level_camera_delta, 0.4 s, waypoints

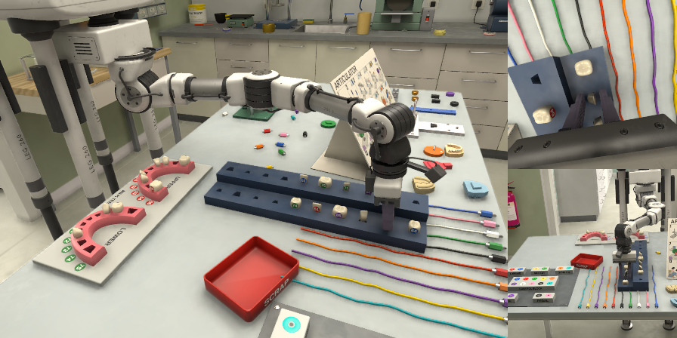R 268 488 575, 12 99 -4, -39 1 -92, 27. Base. Camera 531, -3 52 86, 100 5 0

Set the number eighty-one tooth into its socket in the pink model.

R500500500500499500473
